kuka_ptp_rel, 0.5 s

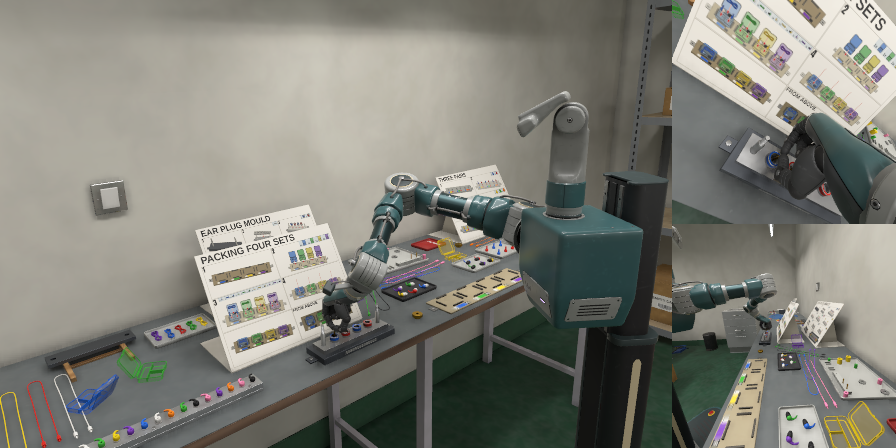R joints 103 37 -117 110 60 -90 132, 548 -160 53, 7 1 -100, 58 -81 3, 0, tips 18 37 106, 19 51 108, 6 45 62, -10 43 56, -22 42 51. Torso joints 609. Base. Camera 542 991 668, -1 -96 -27, -100 2 -5

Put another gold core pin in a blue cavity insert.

PTP_REL {A1 -0.82, A2 -0.54, A3 -0.06, A4 -0.17, A5 -0.50, A6 0.03, A7 0.73}
